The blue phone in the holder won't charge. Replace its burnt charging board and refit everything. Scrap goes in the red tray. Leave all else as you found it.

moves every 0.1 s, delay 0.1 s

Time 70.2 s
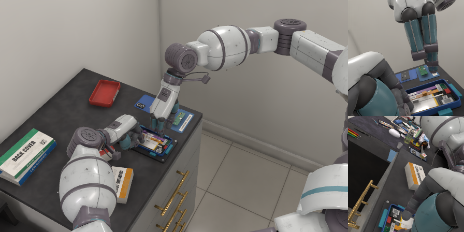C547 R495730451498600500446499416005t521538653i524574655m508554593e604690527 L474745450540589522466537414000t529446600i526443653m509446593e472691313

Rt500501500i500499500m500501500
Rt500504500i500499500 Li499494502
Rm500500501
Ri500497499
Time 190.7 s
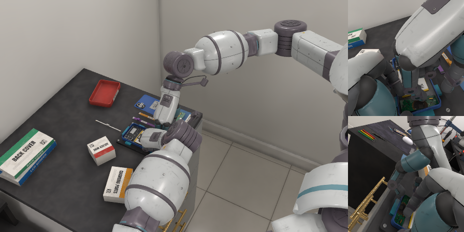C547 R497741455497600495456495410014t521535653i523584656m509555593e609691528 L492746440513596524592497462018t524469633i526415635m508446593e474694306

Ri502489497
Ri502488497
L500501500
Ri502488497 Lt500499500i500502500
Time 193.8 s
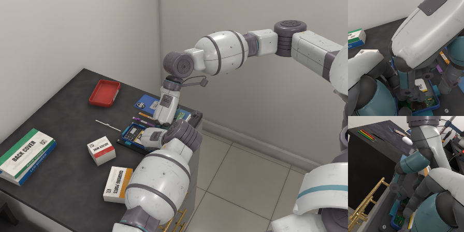C547 R497741454497600495456494410012t521535653i523580655m509555593e608691528 L492746440513596524592497462006t524462633i527427635m508445582e474694307

R501491503i500498500 Lt501494498i501506498
R502489503i498512504 Lt501493497i501506497m500499498
R503489504i497514504
R505488512e507490505
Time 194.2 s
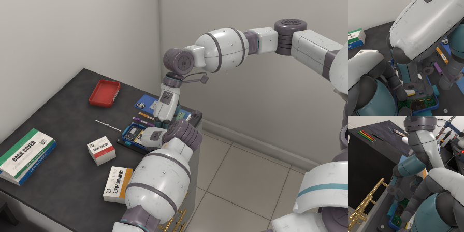C547 R497737456497600496456495410009t521535653i524574653m509555593e609689529 L492746441513596524592497462006t524462633i527427636m508444579e474695307

R507487521i499504501 Lt502495498i501504498
R509486527 Lt501497499i500502499m500501501
R511486529i500501500 Lm500501502
R509487526 Lm500501503
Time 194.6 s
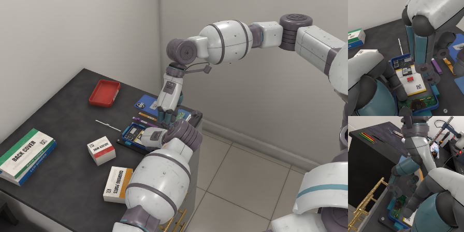C547 R501731465497600496456495410012t521535653i523580655m509555593e616685531 L492746441513596524592497462006t524462633i527427636m508444579e474695307

R507490521
R504495511
R501499504
hold
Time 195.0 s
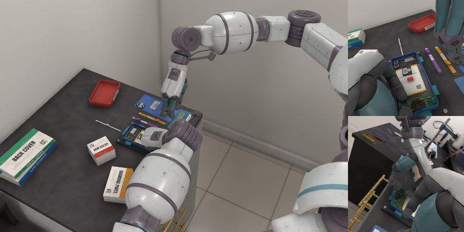C547 R503727472497600496456495410012t521535653i523581655m509555593e619683532 L492746441513596524592497462006t524462633i527427636m508445582e474695307

hold
hold
Rt500495501i499507502
Rt500481503i498523503
Rt500467502i498538500
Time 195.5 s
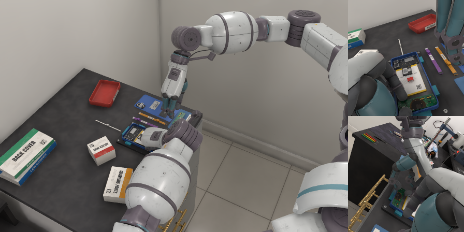C547 R503727472497600496456495410024t521528655i522590657m509555593e619683532 L492746441513596524592497462006t524462633i527427636m508445582e474695307

Rt500459497i499538496
Rt500470495i500526495
Ri501512497
hold
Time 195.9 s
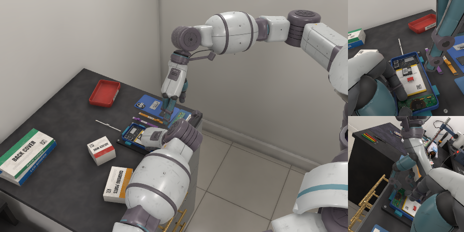C547 R503727472497600496456495410081t521490653i521628653m509555593e619683532 L492746441513596524592497462006t524462633i527427636m508445582e474695307

hold
hold
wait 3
R500502501500511500500t501508502i500498501e510495502 L499498499503500498500
R501504503500522499500t500512502i499495502 L498495498507500496500
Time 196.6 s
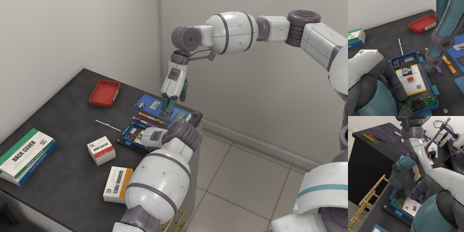C547 R503727472497600496454495411085t521487652i522630653m509555593e619683532 L492746441513596525592497462006t524462633i527427636m508445582e474695307

R502504503500527499500t500514501i499492501 L498493497508500496500
R503505502500529499500t500513500i500490501 L498493497507500497500
R502505503500530499500t500510500i500490500 L494491497507500497500
R501505504501530500500t500510500i500493499 L491490499507501497500
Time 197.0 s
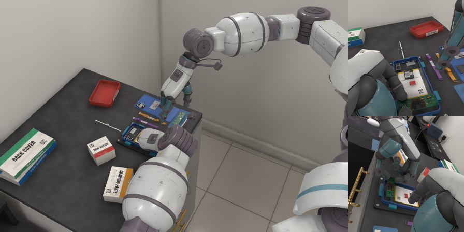C547 R504730474499600497418497442060t521505653i521616655m509555593e629681534 L491742440519591536592496462006t524462633i527427636m508445582e476695298

R501505504501529500500t500509496i500493499e512496502 L486490506505502499500e499493494
R502505503500529499500t501510490i500492500 L481492515503503501500e495492506
R502505503500530499500t502510484i500490496 L474492524502504503500e494493515
R501506504501530499500t502507486i501489490 L469491530501504504500e493492521
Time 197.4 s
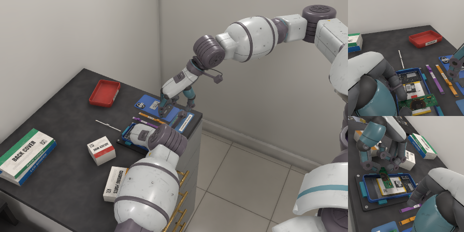C547 R505732475499600498403499478043t522517647i521607655m509555593e633680534 L484739444520589540591498458006t524462633i527427636m508445582e475693297

R501505504502529499500t501506489i502490485 L467491533501505505500t501497499i500503499m500500501
R501505504501529499500t501507495i503491485 L467493534501505505500t501496498
R501505503501529499500t500507498i502492491 L469496536502505505500t501495498i501504498m500500499e495496529
R501505503502529499500t500506500i502491496 L470497539502506506500i501505498m500499497e495495531
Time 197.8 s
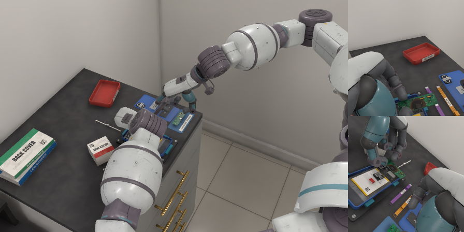C547 R505734477500600498403501522027t524526634i524592637m509555593e631683533 L470736459517590539587505451006t525462633i527427636m508445582e472690307

R501506503502527499500t500505500i501495499 L471500541502506506500t501495498e496497534
R501505503501522498500t500498499i500500499m500500499 L472502542502506506500e498499536
R500502501501513499500t500493500i500499500 L473501542502506506500e499498537
Rt500497500i500496500 L473501542502506506500e500497537
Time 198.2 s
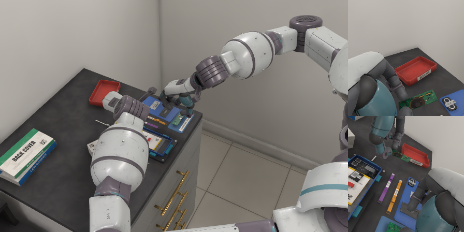C547 R506736479501600499418501557023t524528633i525587635m509555593e622689531 L456736479514591540580513442006t525462633i527427636m508444579e470687326

R501501499t500503500 L473502542502506507500e501497539
Rm500500501 L473501542502506507500e503496540
Rt500505500 L474502541502505506500e504496540
Rt500504500 L475502538502505506500e505495539
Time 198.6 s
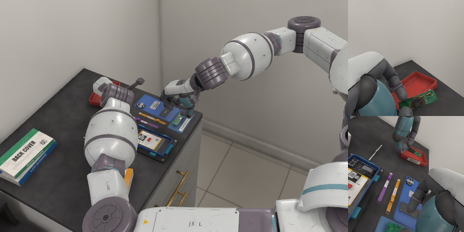C547 R506736479501600500418501557017t524531633i526583635m509555593e622689531 L444736498510591541573521435006t525462633i527427636m508444579e471685344

Rt500500499i500498500m500500499 L479505532501504504500e507498534
Rt501502499i501496499m500500497 L481503527501502503500e507498530
Rt500501500i500501500m499500500 L483506522e507499527
Ri500502500m500500501 L484508520501500501500e508500526
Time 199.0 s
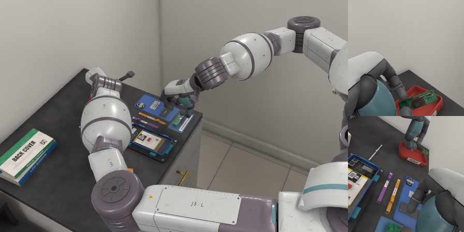C547 R506736479501600500418501557014t524533633i526580635m509555591e621689531 L436738509508591541569525432006t525462633i527427636m508444579e473683355

L486508517
L489506513
L494504507i501505497
hold
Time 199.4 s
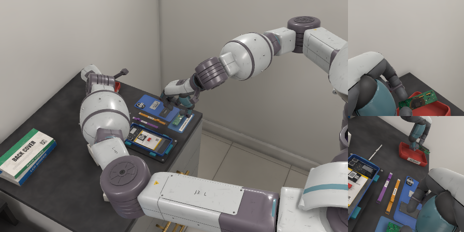C547 R506736479501600500418501557015t524534633i526583635m509555593e622689531 L431741516508591542569525432006t525462633i527427636m508444579e477683366

Lt500497499i500502498
Li500502499m500501502
hold
Lm500501502
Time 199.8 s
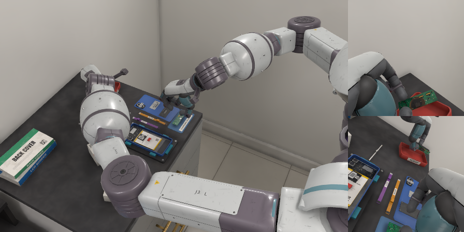C547 R506736478501600500418501557015t524534633i526583635m509555593e622689531 L430741515507591542569525432005t525462633i527427635m508445581e477683366

R500504501 L501502501495500505500
R500509500 L502504502487501513500
R500514500 L503506504483501516500m500500501
R501515501 L502509503484500515500t501497499i501503499e507486522
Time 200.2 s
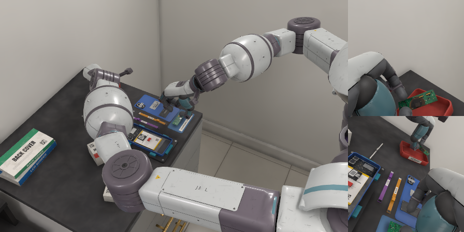C547 R506740479501600500418501557015t524534633i526583635m509555593e622691531 L430743516494596528565525428005t525462633i527427635m508445582e478680371

R501515500 L502512502489500510500e506492516
R500514500 L500512500e504499508
R499511499 L500512499499500501500
L499508499
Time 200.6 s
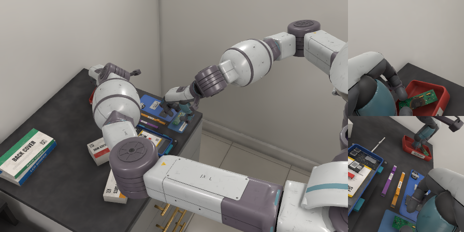C547 R506745479501600500418501557015t524534633i526583635m509555593e623693530 L431748516485597518562524425005t525462633i527427636m508445582e480678375

L500505500
L500502500
hold
hold
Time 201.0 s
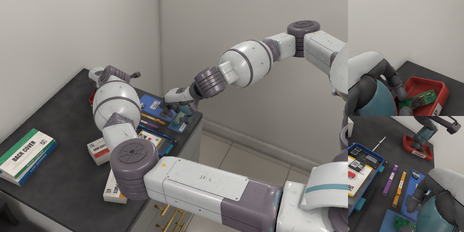C547 R506746479501600500418501557015t524534633i526583635m509555593e623693530 L430749515485597518562524425005t525462633i527427636m508445582e481680376

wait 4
L500500499
hold
hold
hold
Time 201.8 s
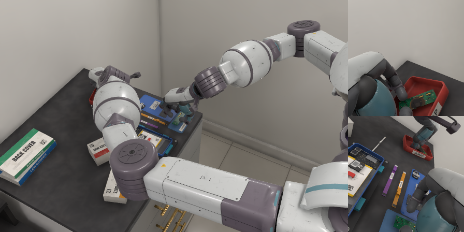C547 R506746479501600500418501557015t524534633i526583635m509555593e623693530 L430749515485597518562524425005t525462633i527427636m508445582e481680375

Lt500499499i500501499
Lt500501500i500501500
Li500499500
Lt500501500
Lt500501500i500498500
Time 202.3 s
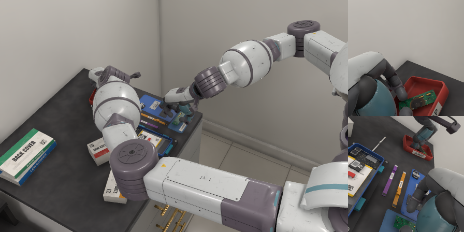C547 R506746479501600500418501557015t524534633i526583635m509555593e623693530 L430749515485597518562524425006t525463633i527426636m508445582e481680375

Lt500503500i499494500m500500504
Li499494500m500501507
Lt499501500m500500507
Lt499499500m500500506
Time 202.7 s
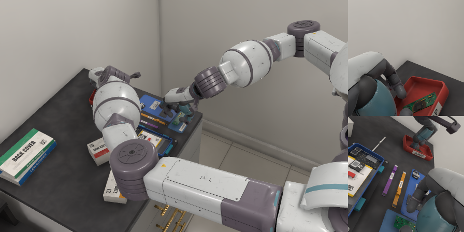C547 R506746479501600500418501557015t524534633i526583635m509555593e623693530 L430749515485597518562524425011t525465633i526421636m508446588e481680375

hold
hold
Lm500500501
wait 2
R500505500 L500490500
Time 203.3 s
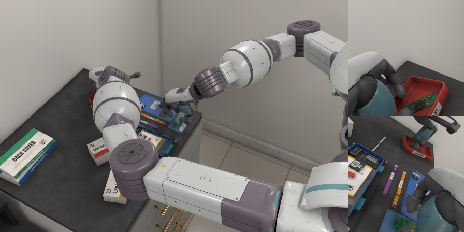C547 R506746479501600500418501557015t524534633i526583635m509555593e623693530 L430749515485597518562524425010t524464633i526420636m508446593e481680375

R500510501 L500479499
R501510501 L501473495500502500500
R501507500 L505475488500505500500
R500504500 L510480473500510499500e482485462
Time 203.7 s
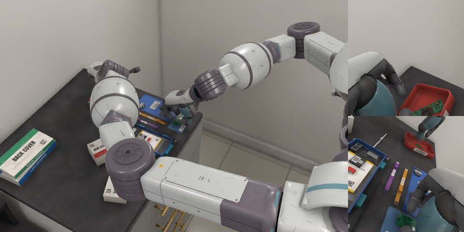C547 R506749479501600500418501557015t524534633i526583635m509555593e623694530 L431741514485597519561524424010t524464633i526420636m508446593e479676373

L515485459500515498500e478485447
L517487452501517498500e480487440
L518489451501518497500
L518489452501519497500
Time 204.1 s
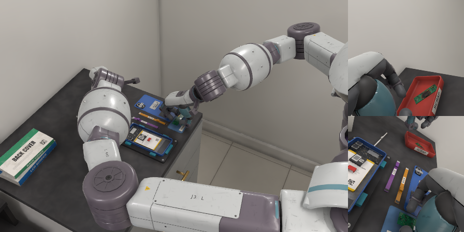C547 R506750479501600500418501557015t524534633i526583635m509555593e624695529 L438734497490597522543524413010t524464633i526420636m508446593e470671352

L519491452500519497500
L519494452500518497500
L518495451500518497500e498499451
L518497450500519497500e501506453
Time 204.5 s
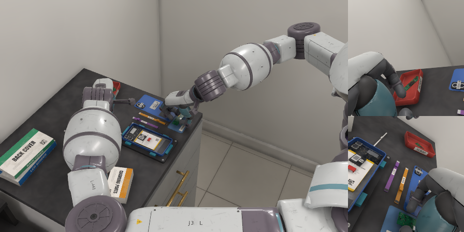C547 R506750479501600500418501557015t524534633i526583635m509555593e624695529 L447730473500597525516524404010t524464633i526420636m508446593e466667323

L518498451501519497500e504514455
L519499451501519497500e507519457
R500500500 L519499451500519497500e508518461
L518498452500519497500e509516465
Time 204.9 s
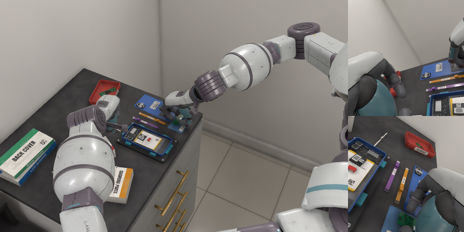C547 R506750479501600500418501557015t524534633i526583635m509555593e624695529 L456729452509596525490526404010t524464633i526420636m508446593e469673304

L518499452500519497500e509514468
L518499452500519497500e509511470
L518500455500518497500e509508473
L514499464500514498500
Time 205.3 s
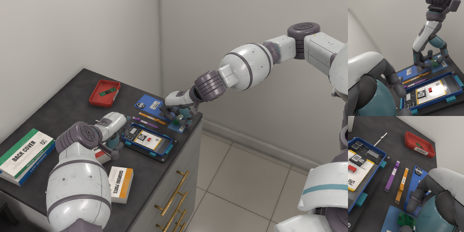C547 R506750479501600500418501557015t524534633i526583635m509555593e623695529 L464728431517596522465527410010t524464633i526420636m508446593e473678290

L510500474499510498500
L505500487499506498500
L501501497
hold
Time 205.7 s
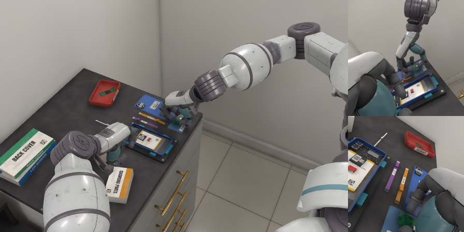C547 R506750479501600500418501557015t524534633i526583635m509555593e623695529 L467727424521596521457528414010t524464633i526420636m508446593e475679286

hold
Li500499500
Lt516493503i499489504m500499507
Lt544473500i499455510m498487538
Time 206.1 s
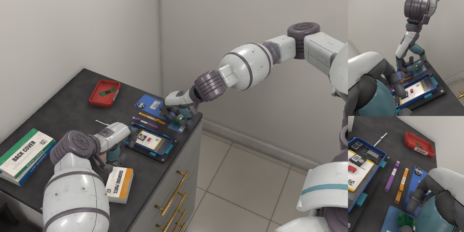C547 R506750479501600500418501557015t524534633i526583635m509555593e623695529 L467728424521596520457528414011t524464633i526419636m508446593e474679286

Lt557451486i503427500m497434561
Lt544436468i507426483m498381534
Lt510434458i510454479m500382492
Lt489454468i509481486m501430470
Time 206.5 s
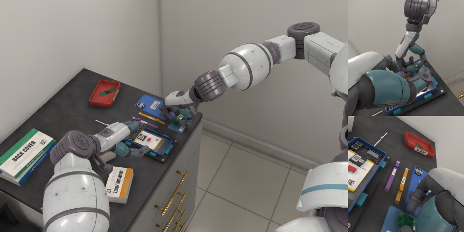C547 R506750479501600500418501557015t524534633i526583635m509555593e623695529 L467728424521596520457528414041t590396607i532333629m506335646e474679286

Lt489477481i506493494m501486490
Lt493497499i498508508m500508507
Lt495517512i489544529m499557525
Lt486536518i489584533m500608501
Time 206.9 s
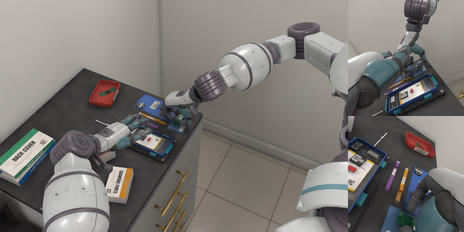C547 R506750479501600500418501557015t524534633i526583635m509555593e623695529 L467728424521596520457528414020t575378597i532341637m506334645e474679286

Lt472550511i495596517m502609461
Lt462552497i499565502m503567444
Lt470538493i500528496
Lt483520494i500507498
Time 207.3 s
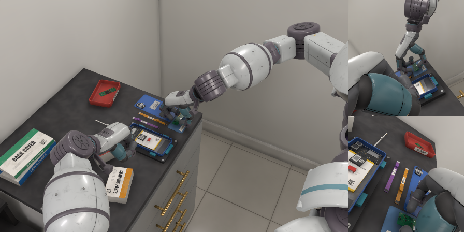C547 R506750479501600500418501557015t524534633i526583635m509555593e623695529 L467728424521596520457528414000t540439606i524431656m508444601e474679286

Lt492504496i501504499m501502492
Rt500502500i500499500 Lt498501498i501505499m500501494
Rt500505500i500495500 Lt498500498i500504499
hold
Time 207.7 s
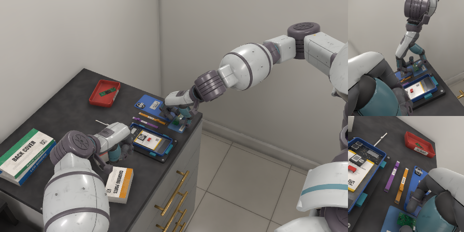C547 R506750479501600500418501557012t524536633i526581635m509555593e623695529 L467728424521596520457528414000t531445601i526438654m508446594e474679286

Ri501495500
Ri501495500
Rt500501500i501495500
Rt500502500i500495500
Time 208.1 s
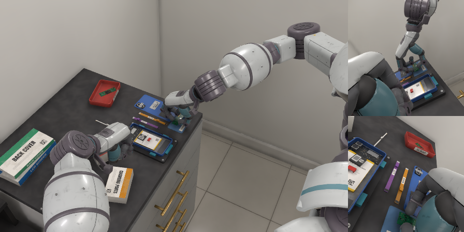C547 R506750479501600500418501557005t524539633i527575635m509555593e623695529 L467728424521596520457528414000t530445600i526439654m508446593e474679286

Rt500499500i499500500
Rt500501499i500499499m500500499
Rt500502498i500498498m500500496
Rt500504499i500496499
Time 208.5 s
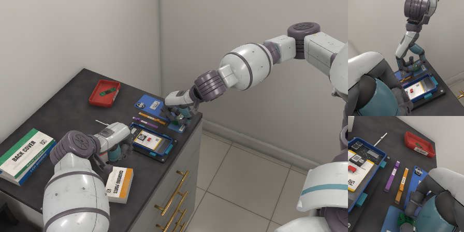C547 R506750479501600500418501557005t524539633i527574635m509555591e623695529 L467728424521596520457528414000t530445600i526439654m508446593e474679286

Rm500500496
Rm500500496
Ri501497499
hold
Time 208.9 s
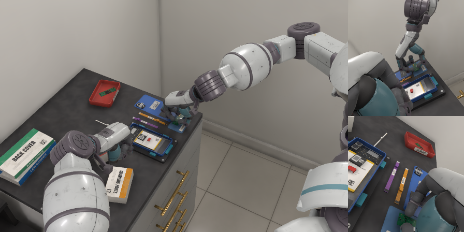C547 R506750479501600500418501557005t524539633i527573635m509555586e623695529 L467728424521596520457528414000t530445600i526439654m508446593e474679286

R500500500
R500497500
R500494500
R500492500
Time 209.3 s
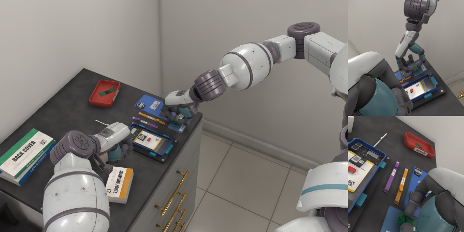C547 R506748479501600500418501557005t524539633i527573636m509555586e623694530 L467728424521596520457528414000t530445600i526439654m508446593e474679286

R500493500e498494502
R500495500
hold
hold
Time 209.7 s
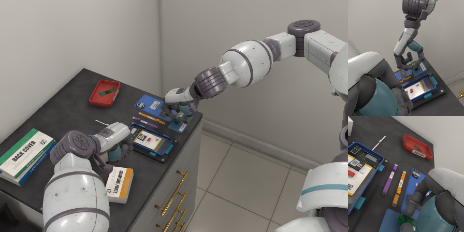C547 R506746479501600500418501557005t524539633i527573636m509555586e623693530 L467728424521596520457528414000t530445600i526439654m508446593e474679286

hold
R499489498
R497479495
R489482484
R482492472500501499500
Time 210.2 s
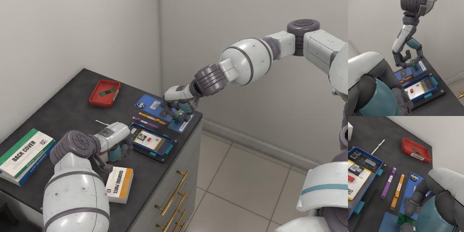C547 R505742478501600500418501557005t524539633i527573636m509555586e622692530 L467728424521596520457528414000t530445600i526439654m508446593e474679286

R477498465e456510487
R476500463e456509485
R477500463e457510483
R478501464500501500500e458511481
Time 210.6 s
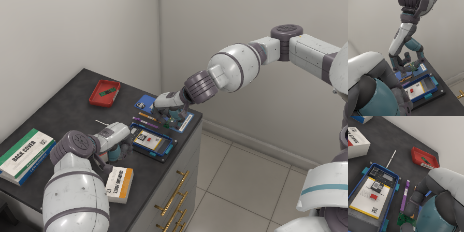C547 R495740462502600500418502557005t524539633i527573636m509555586e600697523 L466728424521596520457528414000t530445600i526439654m508446593e474679286

R478501466e461510481
R480504469e467509482
R488510480
R495513492
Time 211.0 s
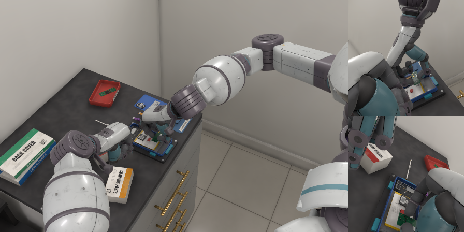C547 R487741449502600500419502558005t524539633i527573636m509555586e587700517 L467728424521596520457528414000t530445600i526439654m508446593e474679286

R500509498
R501503500
hold
hold
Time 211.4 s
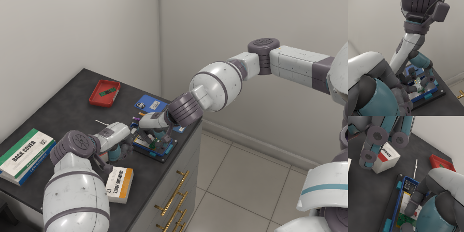C547 R486744447502600500419502558005t524539633i527573636m509555586e586702515 L467728424521596520457528414000t530445600i526439654m508446593e474679286

R499503500
R499506500
R500507500t502503498m500500499
R500506500
